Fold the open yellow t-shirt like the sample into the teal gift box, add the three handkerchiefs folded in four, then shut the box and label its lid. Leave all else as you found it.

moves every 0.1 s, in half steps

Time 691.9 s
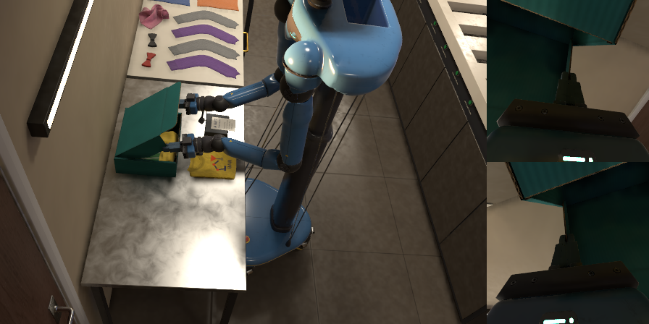C551 R463869611402518506492492401003e591833637 L463870548402518494508511401003e588834516

R502508500500500502500 L504508500500500502500
hold
R500500500500500500500
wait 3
R500500500500500500540
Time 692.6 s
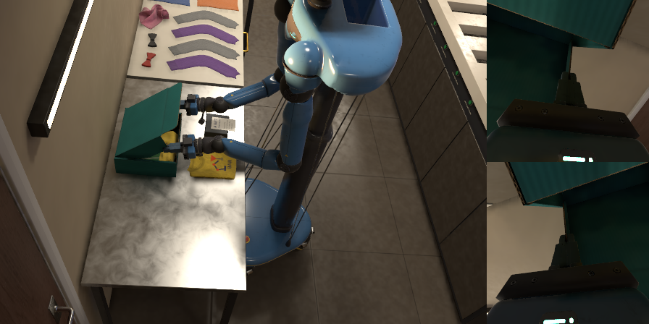C551 R463870612402518506493492401003e591833637 L464871548402517493508510401003e588834516

R500500500500500500540
R500500500500500500540 L500500502
R500500498500500500540
R500500500500500500531
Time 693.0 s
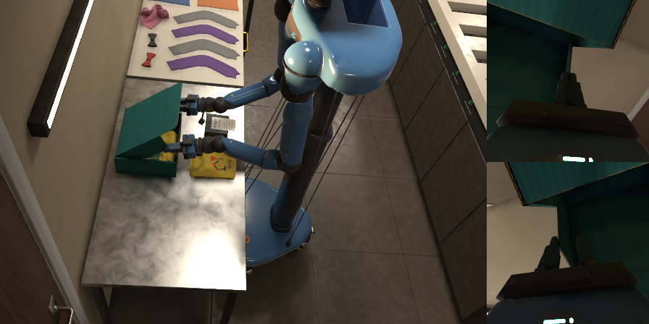C551 R463870611402518506493492401040e591833637 L463871548402518493509510401003e588834516

hold
hold
hold
hold
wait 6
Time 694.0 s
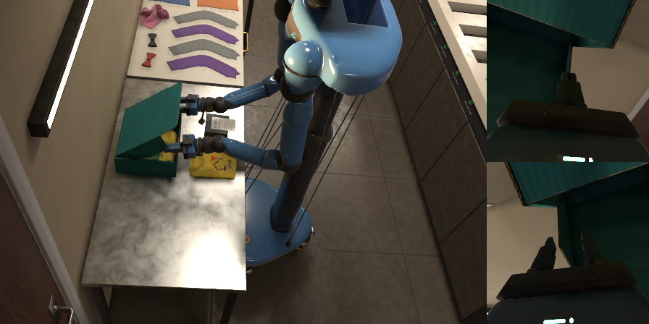C551 R463870611402518506493492401050e591833637 L463871548402518493508510401003e588834516

R516494497
R532490497
R538486497502498498500
R538482501506498497500
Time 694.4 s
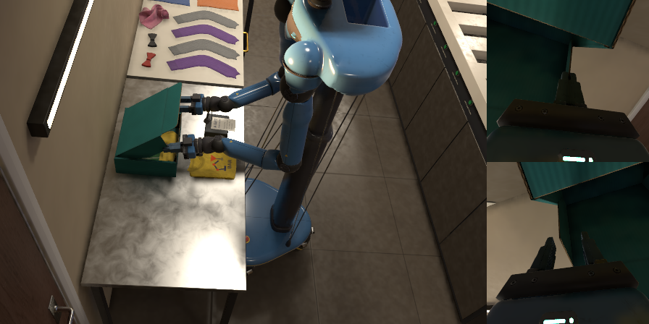C551 R470867611402519505493493400050e596832640 L464871548402518493508510401003e588834516

R532482507513494491500
R521482514519492488500
R514482519521490488500
R512482523521490488500
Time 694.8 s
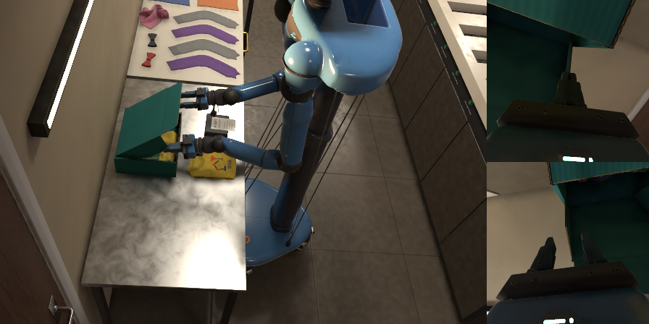C551 R475864614404527502500507400050e603830642 L464871548402518493508510401003e588834516

R510480525521490488500
R510480525523490486500
R510478521523490486500
R511476517521490488500
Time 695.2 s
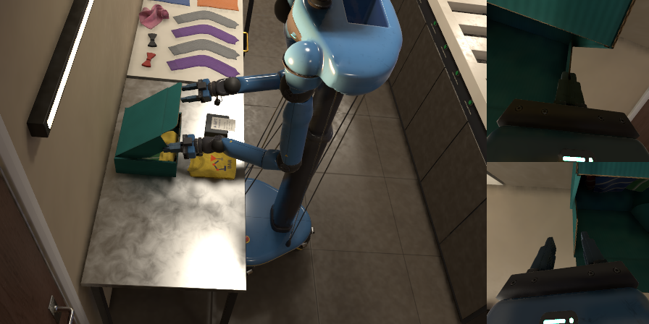C551 R477859619407536500509523403050e608828639 L464871548402518493508510401003e588834516

R511474515521490488500
R511474513523490488500
R511472513523488488500
R511468511521488488500
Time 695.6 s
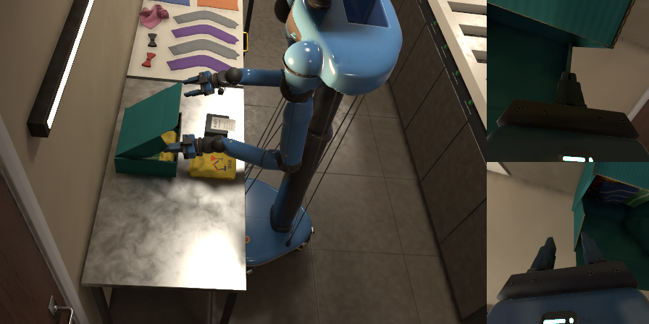C551 R480852622410544499519538409050e611827637 L464871548402518493508510401003e588834516

R511468511521488488500
R509468509521488486500
R507466509521490486500
R505466506521490488500
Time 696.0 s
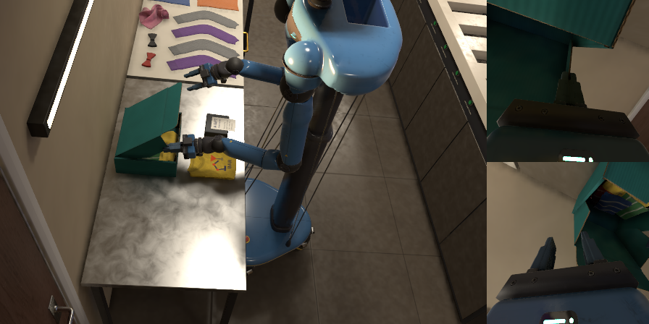C551 R482845624415553500531549419050e610828635 L464871548402518493508510401003e588834516

R504468502521488488500
R502468498519486488500
R501466494519484490500
R499464490519484490500
